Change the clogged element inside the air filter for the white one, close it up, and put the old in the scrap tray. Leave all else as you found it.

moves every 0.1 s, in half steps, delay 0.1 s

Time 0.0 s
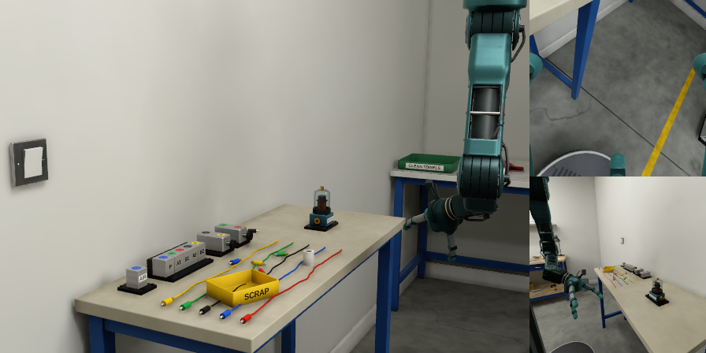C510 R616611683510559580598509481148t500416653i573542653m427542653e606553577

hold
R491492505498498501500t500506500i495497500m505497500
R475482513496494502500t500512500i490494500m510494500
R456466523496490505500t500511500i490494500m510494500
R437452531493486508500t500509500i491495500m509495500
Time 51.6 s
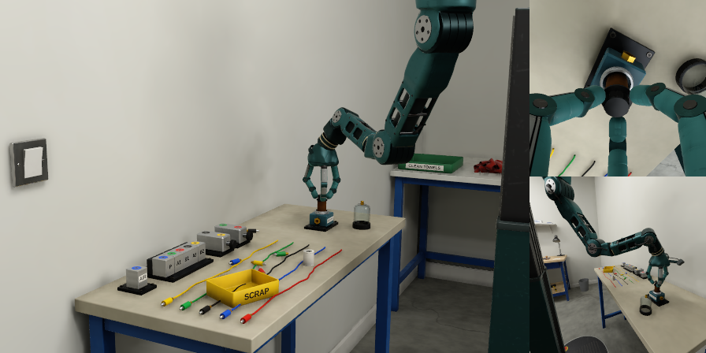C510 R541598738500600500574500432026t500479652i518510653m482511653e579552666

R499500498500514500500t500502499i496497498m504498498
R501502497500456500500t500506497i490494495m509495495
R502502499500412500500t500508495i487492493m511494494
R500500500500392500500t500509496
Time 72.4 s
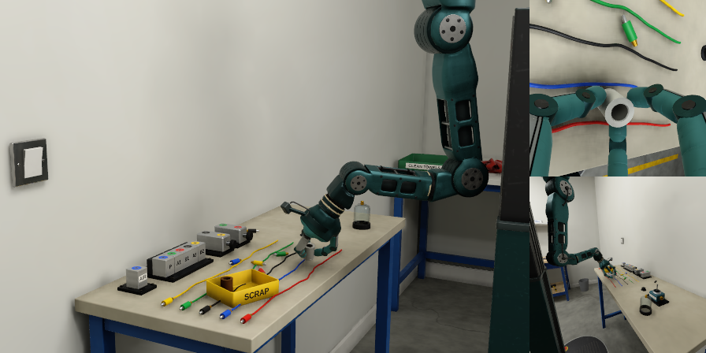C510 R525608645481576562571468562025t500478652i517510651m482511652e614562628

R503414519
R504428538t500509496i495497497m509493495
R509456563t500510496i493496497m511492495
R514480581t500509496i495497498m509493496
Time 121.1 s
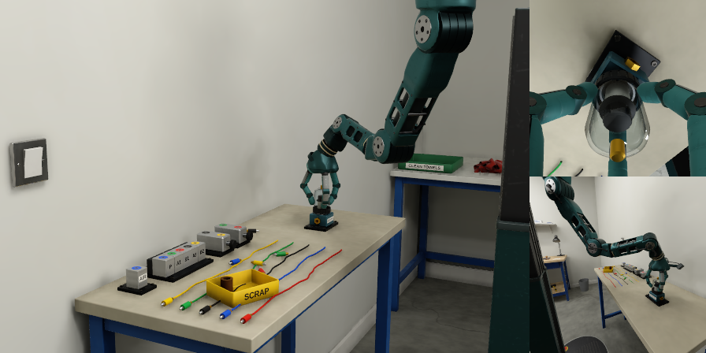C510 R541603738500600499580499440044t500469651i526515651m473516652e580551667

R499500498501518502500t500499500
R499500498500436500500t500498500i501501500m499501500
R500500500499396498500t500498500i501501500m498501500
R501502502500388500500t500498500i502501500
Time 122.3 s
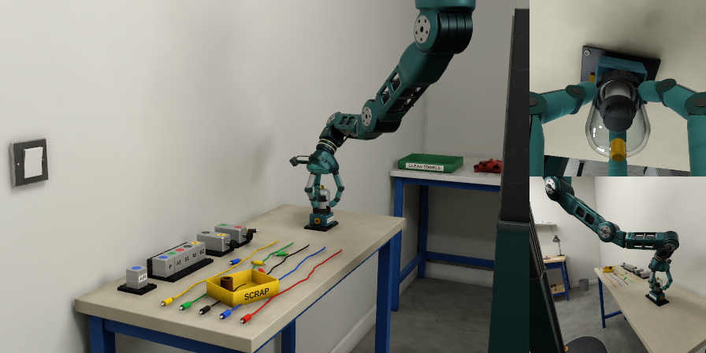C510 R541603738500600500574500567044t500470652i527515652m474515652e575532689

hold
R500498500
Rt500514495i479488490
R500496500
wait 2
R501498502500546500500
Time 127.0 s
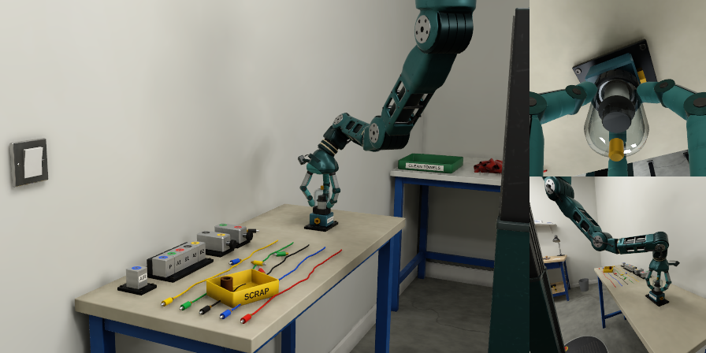C510 R541603738500600499600500499044t500469652i526515652m474515652e579545676

R500500500502612499500t500512496i485491494m516491493
R500498500503612501500t500504499i495497498m506497498
R498498501501598502500t500499500i501500500m499500500
R498500501501520502500t500499500
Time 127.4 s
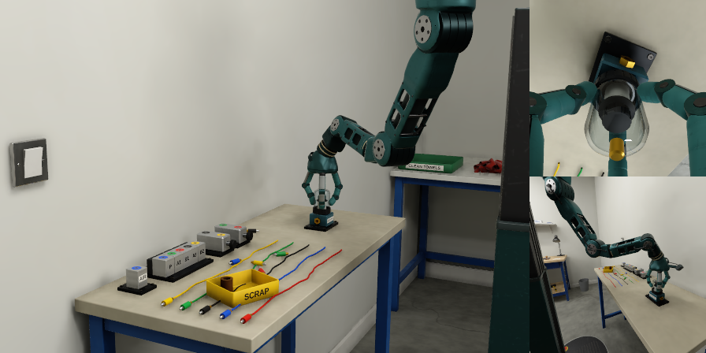C510 R541603738500600500569500428046t500468652i527515652m473516652e579552665

R498500501500436500500t500498500i501501500m499501500
R500500500499396498500t500497500i501501500m498501500
R500500500500388500500t500496500i502501500m497501500
R500500500498388501500t500498500
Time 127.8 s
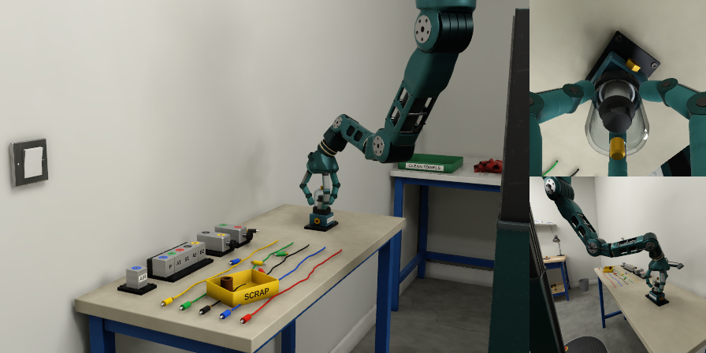C510 R541603738501600500598499481051t500465652i529517652m471517653e580548673

R500500500498388501500t500502500i498499500m503498500
R500500500500388500500t500504500
R500498500500396500500t500504500
R497498499498434501500t500499500i499500500
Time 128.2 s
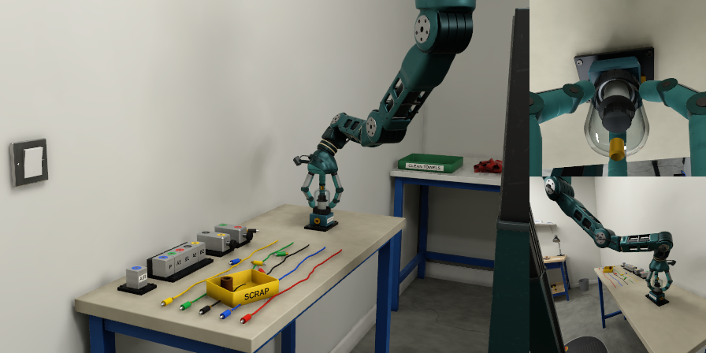C510 R541603738500600500581499559048t500467652i528516652m473516653e576535687

Rt500506498i492495497m509495496
Rt500512496i483490494m517490493
R500498500500500500500t500517494i479488490m522487489
R500498500t500515495m521488490
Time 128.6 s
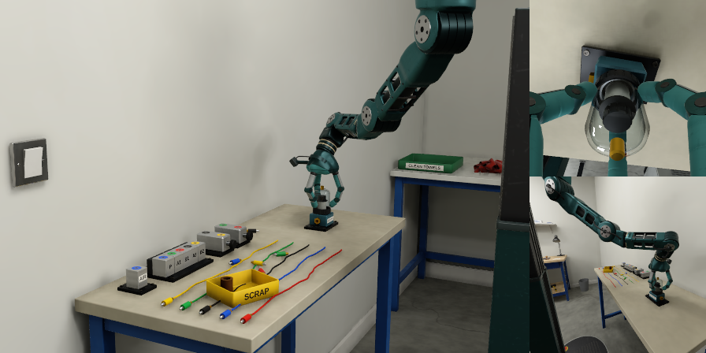C510 R541603738500600500574500567044t500469651i526515652m474515652e575532689

hold
R500498500500508500500
R500498500502546499500
R500500500502588499500
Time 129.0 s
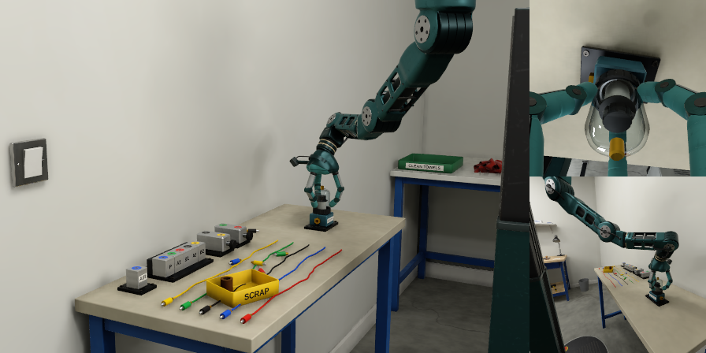C510 R541603738500600500583500556044t500469651i526515651m474515652e576535686

R500500500501608502500
R500500500501612502500
R500500500500612500500
R500500500500612500500t500511496i485491494m516491493
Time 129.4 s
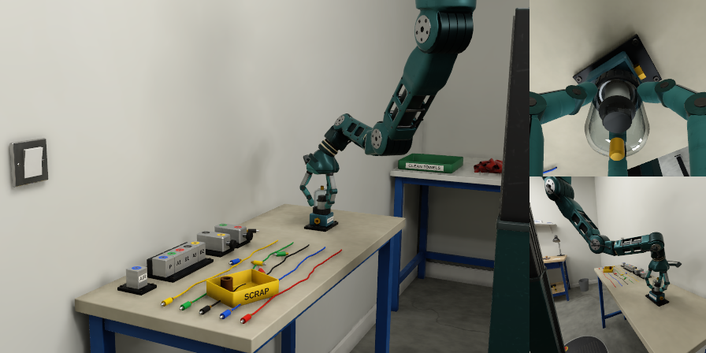C510 R541603738500600500597500478044t500469651i526515651m474515652e580548672

R500500500502612499500t500504499i495497498m506497498
R498498501502596499500t500499500i501500500m499500500
R498500501500518500500t500499500
R500500500500436500500t500498500i501501500m499501500
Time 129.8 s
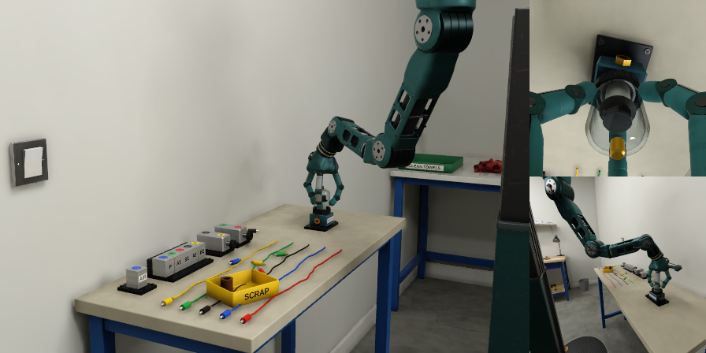C510 R541603738500600500571500430047t500468652i528516652m473516652e579552666

R501500502500396500500t500497500i501501500m498501500
R501500502500388500500t500497500i502501500m498501500
R500500500498388501500
R499500498498388501500t500501501i498499501m502499500
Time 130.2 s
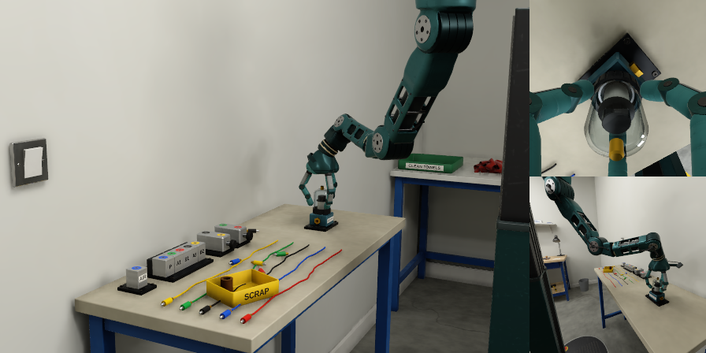C510 R541603738500600500600500502052t500465652i530517652m471517652e579545676

R499498498498388501500t500503501i497498501m503498500
R500498500500396500500t500504500
R498498501500434500500t500501499i498499499
R498500501498484501500t500507498i491495497m509495497
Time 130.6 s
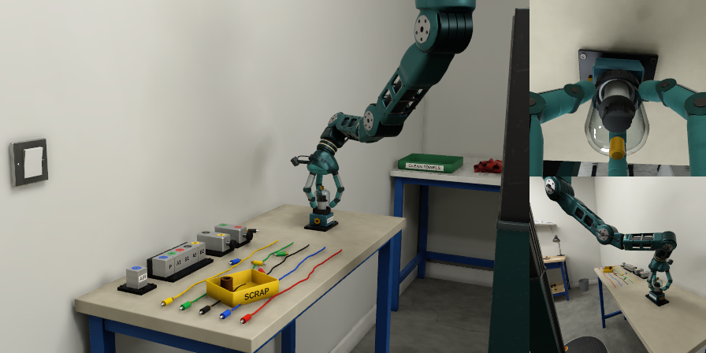C510 R541603738500600500575500566048t500467652i527516653m472516652e575533688

R500500500500542500500t500513496i483490493m517490493
R502500499500588500500t500517494i479488490m522487489
R502500499500608500500
R500500500500612500500m521488490
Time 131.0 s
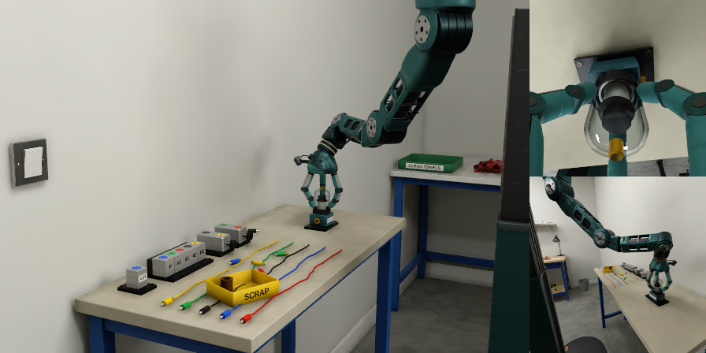C510 R541603738500600500598500520044t500469652i525515652m474515652e579542679

R499498498502612499500
R499498498502612499500t500512496i485492494m516491494
R499500498501612502500t500504499i495497498m506497498
R498498501501598502500t500499500i501500500m499500500
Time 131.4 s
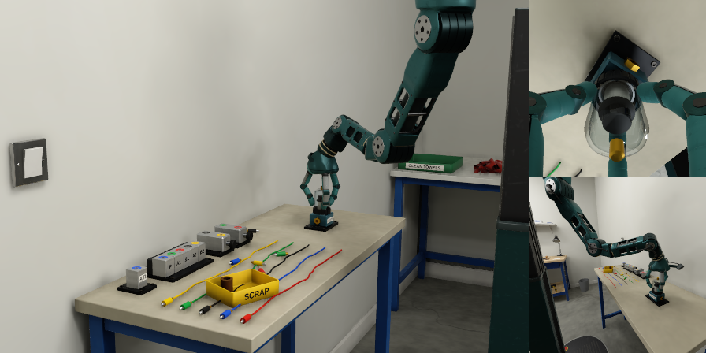C510 R541603738500600500580500440044t500469652i526515652m474515652e580551667

R498498501500530500500t500499500
R498500501500456500500t500498500i501501500m499501500
R500500500500420500500t500498500i501501500m499501500
R500500500500412500500t500497500i502501500m498501500
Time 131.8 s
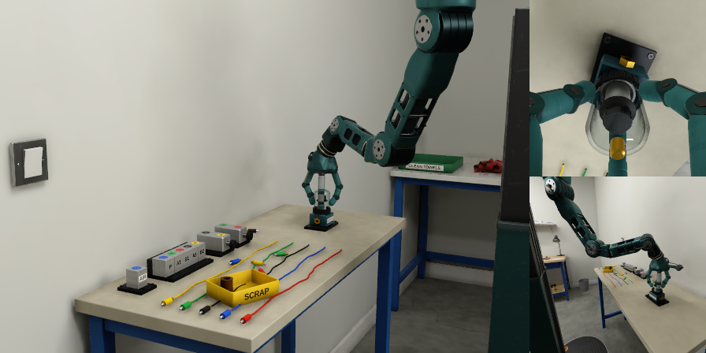C510 R541603738500600500587500451049t500466652i528516652m471516652e580551668

R500500500500412500500t500499500
R500500500500414500500t500502500i498499500m502499500
R500500500500414500500t500504500i496498500m504498500
R500500500500418500500
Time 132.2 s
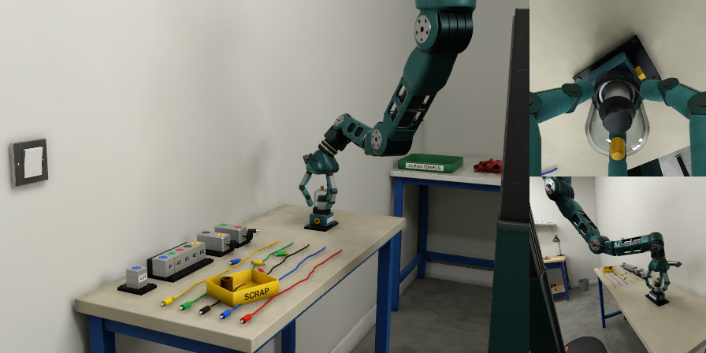C510 R541603738500600501599500514048t500467652i528516652m472516652e579544678

R500500500498448501500t500504500i501500500m500500501
Rt500502500i496498499m504498499
R500500500500498500500t500509497i487492495m513492495
Rt500515495i479488491m522487490
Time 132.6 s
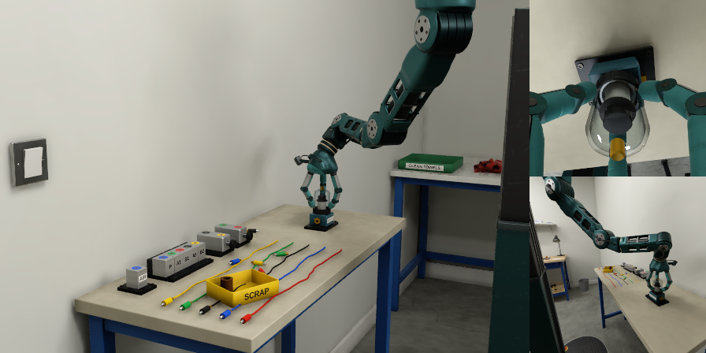C510 R541603738500600500593500536046t500469652i527515652m473516653e578540682

Rt500517493i478487489m523487489
Rt500516494
R500498500500506500500t500519492i474485487m526485487
R500498500500536500500t500530485i463479475m537479475
R500498500500568500500t500532483i461477472m540477471
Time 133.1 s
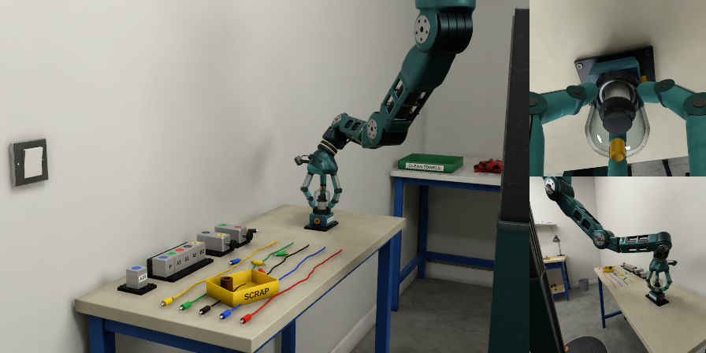C510 R541603738500600500595500532043t500470652i525515652m474515652e579542680

R500498500500584500500
R500498500500588500500
R499498498502590499500
R498498496502590499500
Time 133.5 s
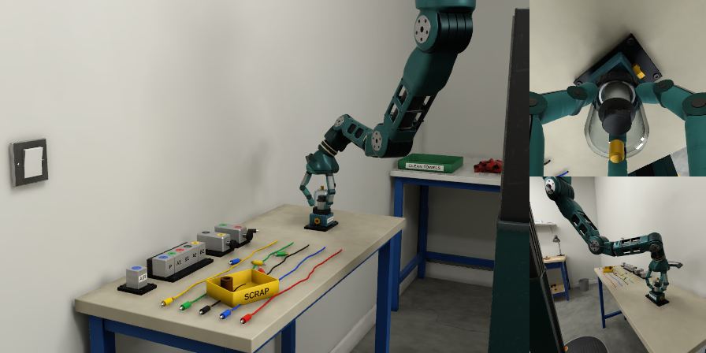C510 R542603739500600500596500472042t500470651i524514651m473515652e580549671

R499498498500592500500
R497498499501588502500
R496498500501558502500
R499498503502526499500
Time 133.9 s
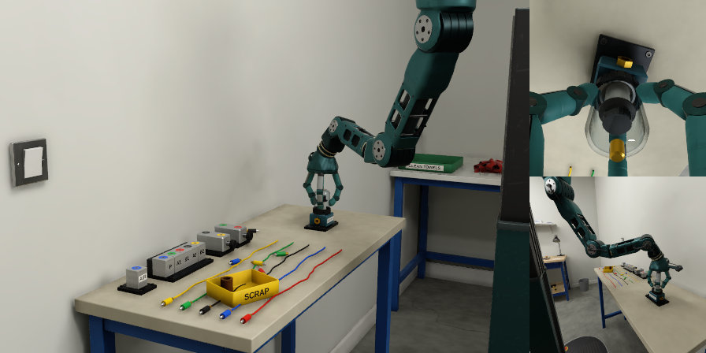C510 R541603738500600500565500424042t500470651i526515652m476514651e579552665

Ri460477472m537478473
hold
Rt500525489i468482481m530482482
R501498502t500509497i488493496m512493496
